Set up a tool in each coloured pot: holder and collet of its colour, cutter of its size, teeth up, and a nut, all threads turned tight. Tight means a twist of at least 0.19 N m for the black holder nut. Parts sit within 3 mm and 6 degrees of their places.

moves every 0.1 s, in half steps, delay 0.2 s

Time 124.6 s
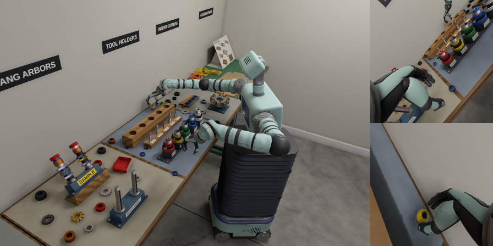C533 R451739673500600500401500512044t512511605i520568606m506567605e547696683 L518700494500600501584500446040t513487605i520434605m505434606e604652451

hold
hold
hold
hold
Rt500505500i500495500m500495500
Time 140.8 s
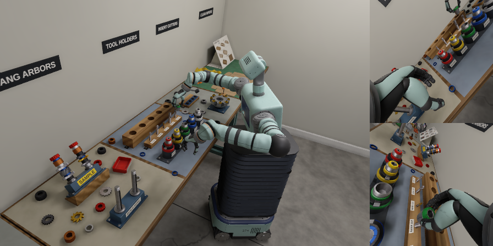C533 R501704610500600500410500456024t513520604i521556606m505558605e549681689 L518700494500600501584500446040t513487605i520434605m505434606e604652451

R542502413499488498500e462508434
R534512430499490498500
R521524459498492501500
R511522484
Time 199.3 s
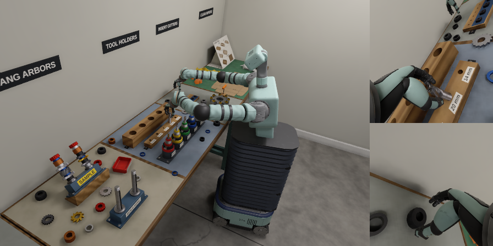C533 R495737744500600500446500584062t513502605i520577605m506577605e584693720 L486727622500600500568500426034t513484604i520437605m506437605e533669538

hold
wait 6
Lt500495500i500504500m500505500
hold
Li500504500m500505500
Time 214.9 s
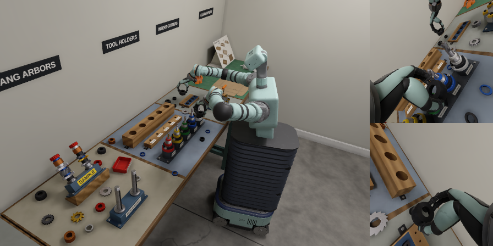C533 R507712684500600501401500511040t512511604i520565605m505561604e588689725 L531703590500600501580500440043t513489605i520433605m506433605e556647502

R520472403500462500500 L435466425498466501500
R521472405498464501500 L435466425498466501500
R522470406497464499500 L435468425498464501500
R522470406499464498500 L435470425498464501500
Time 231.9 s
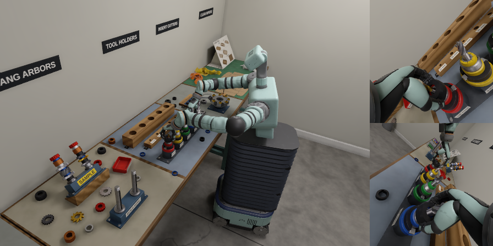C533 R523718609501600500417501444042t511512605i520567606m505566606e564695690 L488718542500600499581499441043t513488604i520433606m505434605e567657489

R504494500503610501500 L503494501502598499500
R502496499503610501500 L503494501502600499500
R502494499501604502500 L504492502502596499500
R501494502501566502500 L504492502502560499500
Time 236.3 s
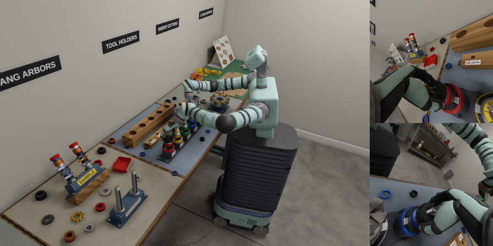C533 R523718609500600501503501400042t511512604i520567605m506567605e563697685 L488718542500600499596500529043t513488604i520433605m505433605e560659494

R504498502498608501500 L503496501503598501500m500513497
R504498502500610500500 L503496501503598501500
R504496502500610500500e484472486 L503496501500598500500
R504496502498608501500 L502496499500598500500
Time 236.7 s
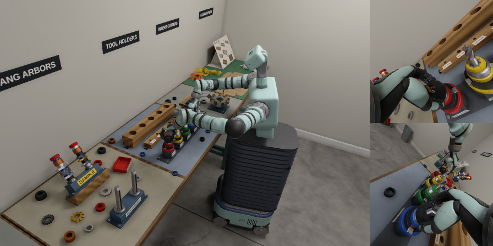C533 R523718608500600501429501430042t512512604i521567605m505567605e564695691 L488718542500600500590500456042t513488605i520434605m505433605e568659488

R504498502500608500500 L502494499502598499500e464528518
R503498501502610499500 L501494502502598499500
R503496501503610501500 L502494503502598499500
R503496501501602502500 L502494503502592499500
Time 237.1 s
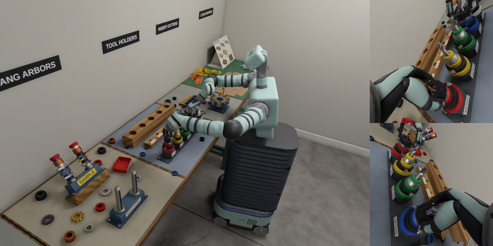C533 R523718609501600500400501494042t513512605i521567605m505566605e560689685 L488718542500600499545499411042t515488605i520434605m505433605e564663490

R502496503501562502500 L502494503502556499500t497479496m500512497
R502496503501522502500 L502494503500520500500
hold
hold
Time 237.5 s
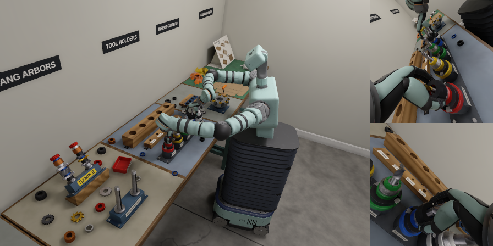C533 R523718609500600500414500550042t512512605i521566605m505566605e557672671 L488718542499600500494500400042t515488605i520434605m506433605e554669497

R501496502502498499500t501516498i499492499m501492498 L502494503501498497500t498484497i499508499m500509498
R503496501502494499500t500505500i499497500m500497500 L504494502501494497500t499495500i500503500m500503500
R504496502500484500500t500499500i500501500m500501500 L502494503500484500500t500501500i500499500m500499500e503510493
R504498502498468501500t500499500i500501500m500501500 L502496503500468500500t500501500i500499500m500499500
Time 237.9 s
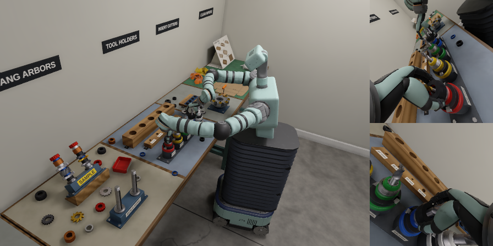C533 R523718609500600500413500549043t513511605i521567605m505566606e557672671 L488718542500600500495500400043t514489605i521434605m506433605e554669498

R503498501500440500500t500499500i500502500m500502500 L503496501501438497500t500501500i499498500m500498500
R503496501500416500500t500498500i500502500m500503500 L503494501499412498500t501501500i500498500m500498500
R504496502500406500500t500496500i500504500m500505500 L506494501500402500500t500504500i500495500m500496500
R504498502498404501500 L507496503501400502500
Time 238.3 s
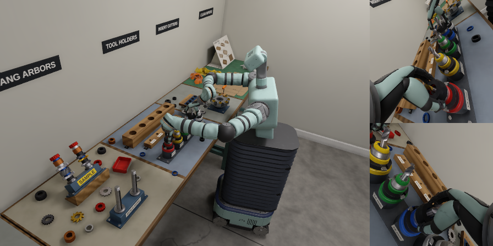C533 R523718608501600500400501508048t513509605i521569605m505568606e558684680 L488718542500600499538499408048t514491605i520431605m506431606e562667491

R502498503498402501500t500498500m501502500 L504498502501400502500t499502500i499497500
R501498502498402501500 L501498502500400500500i499500500
R501498502500402500500e518534515 L501496502500400500500
R501498502500402500500t500501500 L500496500501398502500i500501500
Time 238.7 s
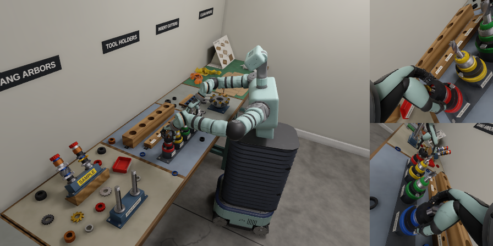C533 R523718609500600500421500439054t513506605i521572605m505572606e564696690 L489718542501600500591499460054t514494605i520427605m506428606e567660488

R503498501498402501500 L500496500499398503500
R503498501498404501500i499500500 L501496502498398501500e442504543
R501498502500404500500 L501496502497398499500
R501498502500402500500e478482441 L500496500497398499500
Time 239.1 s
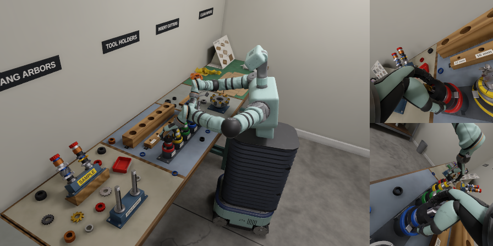C533 R523718609500600500483500401053t513506605i520572605m506572606e564698688 L489718542500600501594499535054t513494605i520428605m506428606e560660494

R503496501500402500500 L501496502497398499500e437482574
R504494500500402500500 L503494501497406499500
R504494500499402503500 L503492501497442499500
R504496500499410503500 L504494502497480499500
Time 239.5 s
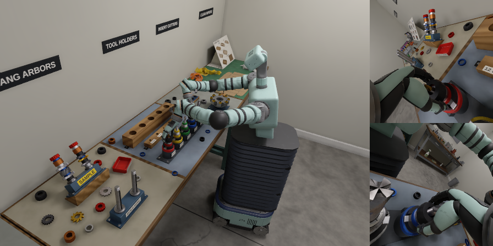C533 R522718609501600500555500416053t513507605i520572605m506572606e559692674 L488718542499600501545499589054t513494605i520428605m506428606e548657507

R504496500501446502500
R504496502501482502500
hold
hold
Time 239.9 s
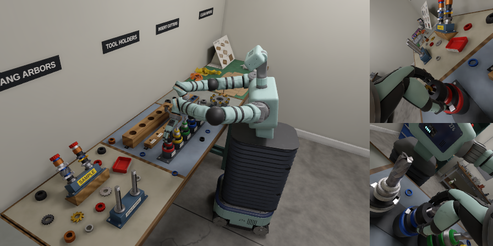C533 R523718608500600499585500447053t513507605i520572605m506572606e557685663 L488718542500600500537500593054t513494605i520428605m506428606e546656510

R504496502502502499500t500501500i500497500m500497500 Lt499498500i500503500m500503500
R504496500502506499500t500503500i500495500m500495500 L502496499500504500500t499496500i500506500m500505500
R504498500500510500500m500495500 L503496498500508500500m500505500
R503498501498514501500t500503500i500495500m500494500 L504496502500514500500t500496500i500505500m500505500
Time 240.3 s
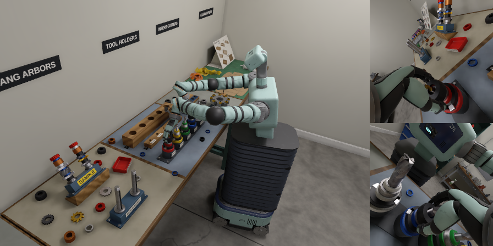C533 R523718609500600500584500445050t513507605i520570605m506570606e557685663 L488718542500600500538500592050t513493605i520430605m506430606e547657509

R502496503500524500500t499503500i500495500m500494500 L503496505500526500500t500496500i500501500m500505500
R503496505500540500500t500501500i500499500m500498499 L504496502500540500500i500502500m500503499
R502498503500568500500t500509499i500496499m500494498 L504498502500566500500t500489499i499507500m500506499
R502498503500596500500t501517498i499492499m499491497e519550573 L502498503500590500500t501482497i499511499m499510497
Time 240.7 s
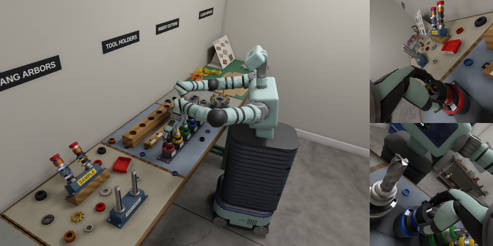C533 R523718608500600500572500430045t513509605i520567606m506567606e558688669 L488718542500600500555500583045t513490605i520432605m506432606e549658505

R502496503498608501500t502519497i499490499m499489497 L502496503500600500500t501480496i499511498
R502498503498608501500t502520497i499488499m499487497 L504496502500604500500t502479496i499513498m500512497
R500496504498608501500t502520496i499488498m500486497e523520556 L504496502502604499500t502480496
R500496504498608501500 L504496502502604499500
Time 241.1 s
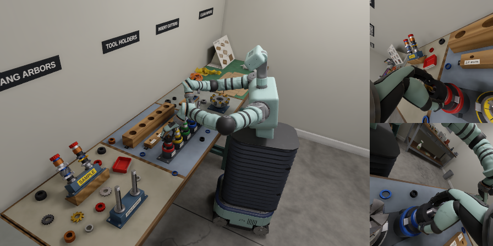C533 R523718608500600501503501400042t513512605i520566605m505567605e563697685 L488718542500600499597500525043t512488604i520433605m505433605e561660493

R502496503498606501500 L504496502502600499500
R503496505500606500500 L504496502503598501500
R503496505500606500500e487474487 L504496502503600501500
R504496502498608501500 L503496501500602500500
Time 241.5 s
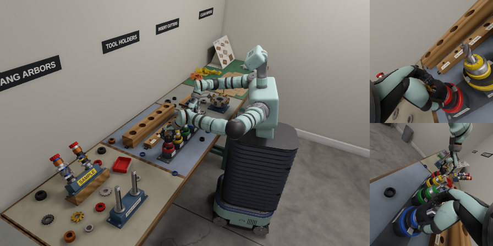C533 R523718608500600501430501429042t514511605i521566605m506566606e564695691 L488718542500600500587499450043t512488604i520433605m505433605e568660488

R504496502498610501500 L504496502500602500500
R504496502500608500500 L504494502500604500500e440538540
R504496502503608501500 L504494502500604500500
R504496502503604501500 L504494502500598500500
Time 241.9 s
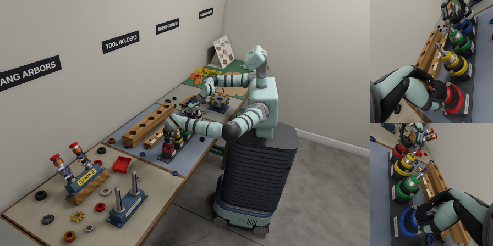C533 R522718609501600499400501503042t514511604i521566605m506566606e559685682 L488718542500600500527500404043t513488604i520433605m505433605e560667492

R504494502501568502500 L504494502500564500500
R504494502501526502500 L504494502500524500500
hold
hold
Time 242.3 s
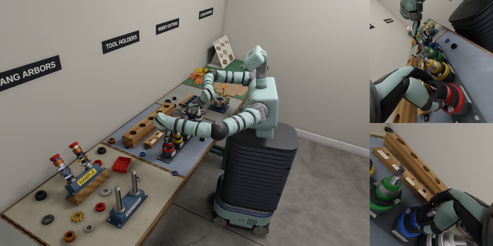C533 R522718609500600500414500551042t514511604i521565605m506566606e556671670 L488718542500600501479501402042t513488604i520433605m505434605e551672501

hold
Lt500480496
L506494501
L507492500
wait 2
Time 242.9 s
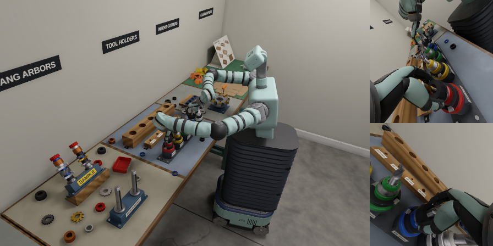C533 R522718609500600500414500551042t514511604i521565605m506565606e556670670 L488718542500600501479501402043t513488604i520433605m505434605e551671501

R506496501500498500500t500517498i498492499m500491498 L504492500498498501500t501484497i499510498m500509498e496512505
R506496501500494500500t500507500i499497500m500496500 L504494500498494501500t500494500i500504500m500503500e498516501
R506496501500484500500t500499500i500501500m500501500 L504494500500484500500t500501500i500499500m500499500e506512494
R504496502500468500500t500499500m500501500 L506494501500468500500t500501500
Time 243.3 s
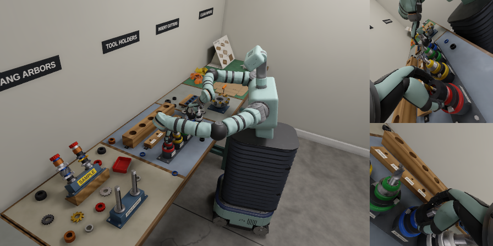C533 R522718609500600500413500550043t514510605i520565605m506566606e556671671 L488718542500600500480500402043t512489604i520433605m505433605e551673500

R504498502498440501500t499498500i500501500m500501500 L504494502500438500500t501502500i500498500m500498500
R506498501498416501500t499498500i500502500m500502500 L503496501500408500500t501502500i500498500m500498500
R504498502500406500500t499496500i500505500m500505500 L503496501498396501500t501504500i500495500m500496500
R503498501500402500500t499498500i500504500m500505499 L504496502499394503500t501503500m500496500
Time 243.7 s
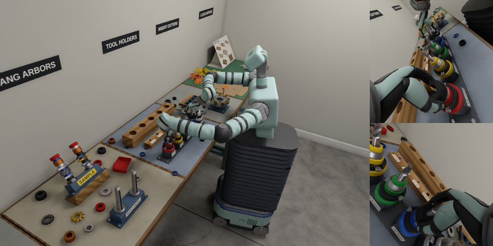C533 R523718608500600500403500526047t514508605i520567605m506568606e557679677 L488718542501600500507500400047t511491604i520432605m505432606e556672495

R501498502498404501500m500503499 L504496502501396502500i500498500m500498500
R501498502498406501500e523546533 L504498502503400501500
R501498502500406500500 L503498501500398500500
R501498502500404500500 L501496502500394500500
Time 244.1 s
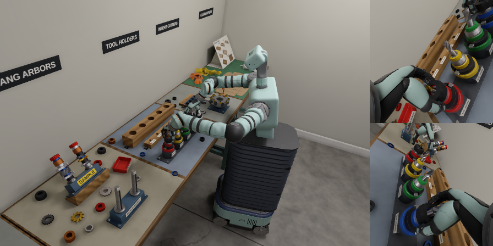C533 R523718609500600501415500447054t513506605i520572605m505573605e564695690 L489718542501600499582499443054t512494604i520427605m505427606e568662487

R501496502500402500500 L498494501499392503500
R501496502498402501500e493508469 L500494500499392503500
R503496501498402501500 L501494502498394501500
R503496501500402500500 L503496501497394499500e433498563
